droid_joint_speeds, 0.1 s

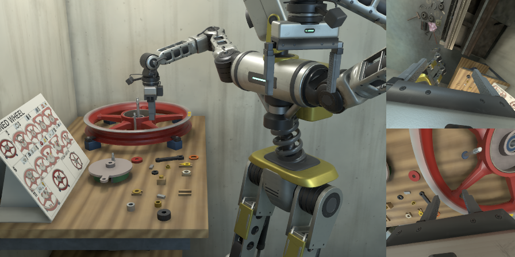R joints 68 122 -80 120 -84 77 31, 199 -516 141, 0 0 -100, -54 -84 0, 55. L joints 161 60 -126 95 -55 115 -86, 340 350 433, 0 0 -100, 89 -46 0, 110. Torso joints 463. Base. Camera 939 884 616, -52 -79 -32, -83 56 -1

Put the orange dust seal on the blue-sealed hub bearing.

[-0.01, 0.02, -0.03, 0.05, -0.02, -0.04, 0.03, 0.50, 0.00, 0.00, 0.00, 0.00, 0.00, 0.00, 0.00, 0.00, 0.000, 0.000, 0.000, 0.00]
